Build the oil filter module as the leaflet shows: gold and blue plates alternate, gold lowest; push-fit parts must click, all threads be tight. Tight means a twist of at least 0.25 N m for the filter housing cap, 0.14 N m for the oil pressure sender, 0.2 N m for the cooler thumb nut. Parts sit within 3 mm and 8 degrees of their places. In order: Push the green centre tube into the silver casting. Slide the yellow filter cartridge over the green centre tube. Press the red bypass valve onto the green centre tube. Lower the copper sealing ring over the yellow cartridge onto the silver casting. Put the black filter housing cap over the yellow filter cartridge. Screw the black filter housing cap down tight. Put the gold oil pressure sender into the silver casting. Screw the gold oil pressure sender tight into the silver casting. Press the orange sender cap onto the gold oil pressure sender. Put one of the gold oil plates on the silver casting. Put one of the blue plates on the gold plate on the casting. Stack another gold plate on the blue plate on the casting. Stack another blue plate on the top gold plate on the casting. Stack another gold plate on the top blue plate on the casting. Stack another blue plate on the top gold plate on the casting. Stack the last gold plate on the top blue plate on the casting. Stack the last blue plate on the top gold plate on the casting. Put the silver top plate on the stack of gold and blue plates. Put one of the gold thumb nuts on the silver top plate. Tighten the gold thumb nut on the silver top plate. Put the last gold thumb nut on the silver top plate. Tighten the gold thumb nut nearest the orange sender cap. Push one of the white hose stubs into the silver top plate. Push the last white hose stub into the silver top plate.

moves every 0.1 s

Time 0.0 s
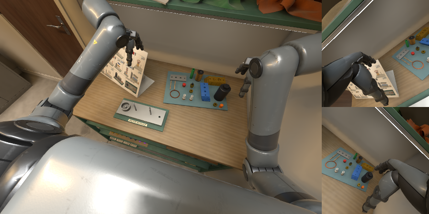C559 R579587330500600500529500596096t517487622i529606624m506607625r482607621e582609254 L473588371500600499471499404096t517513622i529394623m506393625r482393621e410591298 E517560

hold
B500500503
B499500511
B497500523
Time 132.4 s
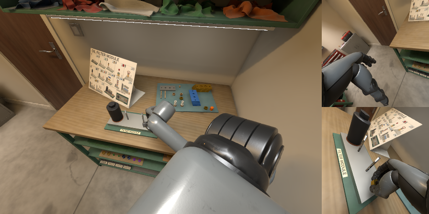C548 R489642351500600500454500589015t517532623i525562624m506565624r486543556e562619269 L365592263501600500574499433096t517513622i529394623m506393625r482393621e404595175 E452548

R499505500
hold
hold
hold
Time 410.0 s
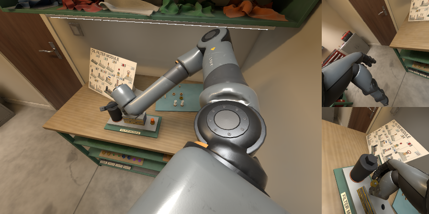C548 R452625358500600500461500592021t517528623i525565624m506564625r487540566e544539349 L365592263501600500574499433096t517513622i529394623m506393625r482393621e404595175 E452548

R499500500500503500500t500499500m500499500
R500500500500515500500t502514496i500494498m500493497r500500499
R500500501500535500500t503529490i499487495m500487494r500500497e471504505
R499500501500549500500t505536485i499484494m500484492
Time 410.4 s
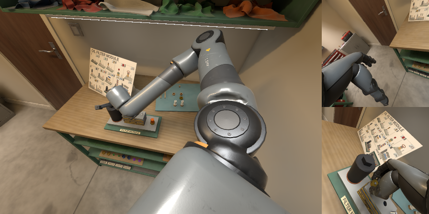C548 R452626358500600500487500599017t517529623i525563624m506562624r487540565e538541350 L365592263501600500574499433096t517513622i529394623m506393625r482393621e404595175 E452548

R499499502500554500500t504533486r500500497e456509502
R499499502500555500500r500500497
R500499502501555499500t505530488i499486495m500486494r500500497
R500499502501543499500t505527490i499487496m500487495r500500497e472510497
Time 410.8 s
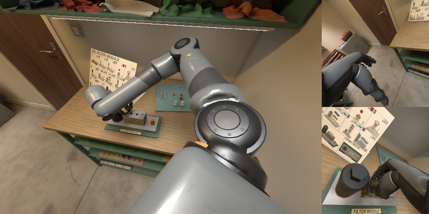C548 R452626359499600500562500578015t516530623i525563624m506562624r487540561e521547350 L365592263501600500574499433096t517513622i529394623m506393625r482393621e405595175 E452548

R500499501500521499500t504524491i499489496m500488495r500500497
R501499501500506500500t504521493i499490497m500490496
Rt504518494i499491497m500491496r500501498
R500499501t503511497i500495499m500494498
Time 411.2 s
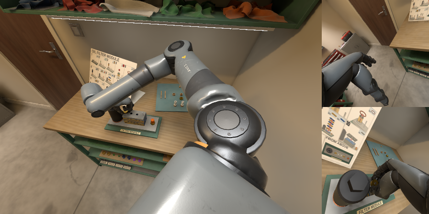C548 R453626359499600500576500565016t516530623i525563624m506562624r487540558e518548350 L365593263501600500574499433096t517513622i529394623m506393625r482393621e405595175 E452548

R499499501500499499500t501506499i500497499m500497499
R499499501500498500500t499501500i500499500m500500501r500499501
R499500501500485500500t499500500i500501500m500501500
R499500501500464500500t500499500i500501500m500501500
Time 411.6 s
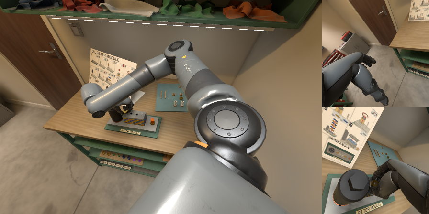C548 R452626359500600500570500572019t516528624i525564625m506564625r487540558e519547350 L365593263501600500574499433096t517513622i529394623m506393625r482393621e405595175 E452548

R500500500500450501500t500499499i500502499m500502499e534487503
R500500499500445501500t500498499i500503500m500502499
R501500498500445500500t500498499i500502500
R501500498500445500500e546487496
